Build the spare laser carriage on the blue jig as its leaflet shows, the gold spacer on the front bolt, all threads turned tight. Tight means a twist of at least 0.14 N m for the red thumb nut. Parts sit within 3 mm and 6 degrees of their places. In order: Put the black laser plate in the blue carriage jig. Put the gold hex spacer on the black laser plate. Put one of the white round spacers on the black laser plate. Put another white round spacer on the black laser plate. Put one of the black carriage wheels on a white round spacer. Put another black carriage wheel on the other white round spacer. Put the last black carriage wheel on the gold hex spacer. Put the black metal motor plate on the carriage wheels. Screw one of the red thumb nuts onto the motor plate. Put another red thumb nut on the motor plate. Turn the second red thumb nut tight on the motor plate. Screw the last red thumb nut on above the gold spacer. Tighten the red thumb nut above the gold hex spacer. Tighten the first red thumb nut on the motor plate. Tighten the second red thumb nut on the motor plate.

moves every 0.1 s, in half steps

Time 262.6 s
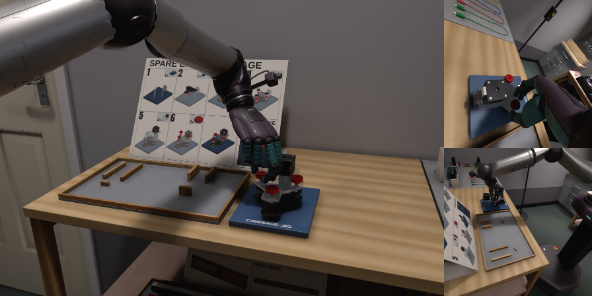C519 R517577435500600500551500414032t514523624i524570625m507570625r490540566l479539559e465497382

R497452498t501494500i500507500m500507500
R491430492502492494500t501486500i500514500m500514500
R486426485504482491500
R479434481506470485500t500492500
R474444477506462480500
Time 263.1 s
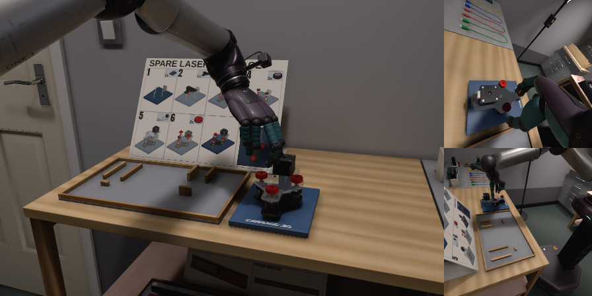C519 R516566434504600502557499418058t515510624i524583625m507583625r490540566l479539559e463487376

R471454475509458477500
R469458474509456477500
R469460474509456477500
R469460474509456477500
R469462474509456477500
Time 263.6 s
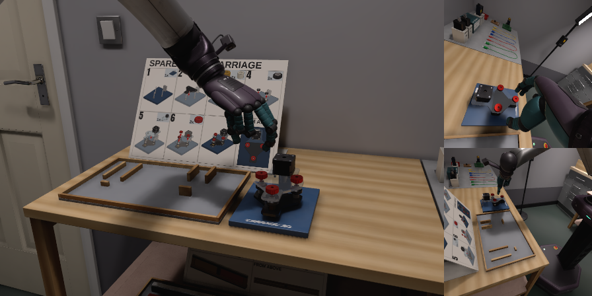C519 R511558430518598511578492438060t515509624i524584625m507584625r490540566l479539559e458469363

R471462475510456478500
R474466475509460480500
R477470477507464483500
R481476482505472486500
R485482487504480491500
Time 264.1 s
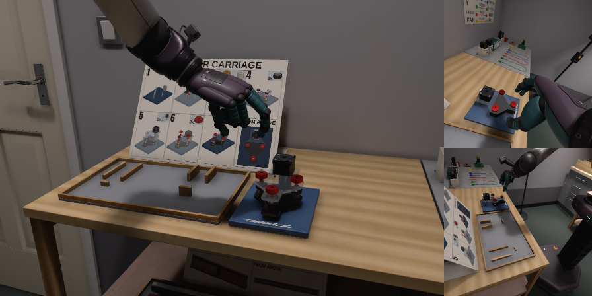C519 R507551426527594522590484460060t515509624i524584625m507584625r490540566l479539559e450457353

R491490492502488494500
hold
R497498498
hold
hold
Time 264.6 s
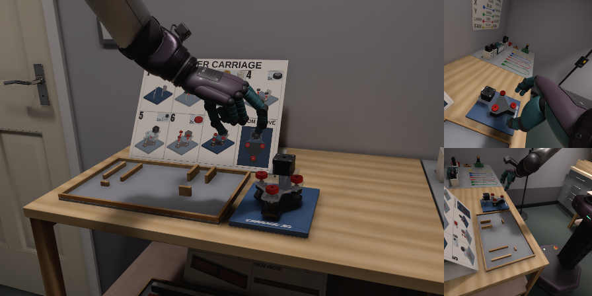C519 R505550425528593524592481465060t515509624i524584625m507584625r490540566l479539559e448455351

hold
hold
hold
hold
hold
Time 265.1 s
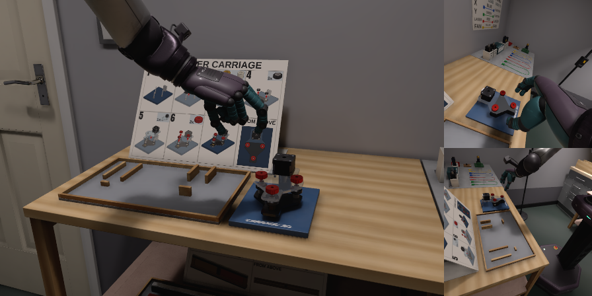C519 R505550425528593524592481465060t515509624i524584625m507584625r490540566l479539559e448455351

done
